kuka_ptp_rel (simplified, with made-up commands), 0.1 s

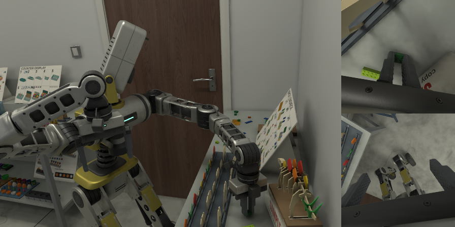R joints 137 59 -100 109 -57 110 -102, 340 -260 297, 0 0 -100, -41 -91 0, 110. L joints 86 3 -92 40 89 -85 7, 589 59 22, 0 0 -100, 50 86 0, 15. Torso joints 323. Base. Camera 916 -630 651, -63 70 -34, 76 64 -10

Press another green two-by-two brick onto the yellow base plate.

L: PTP_REL {A1 1.45, A2 2.13, A3 0.83, A4 3.43, A5 0.22, A6 -1.69, A7 0.68}
L: GRIP(0.0)
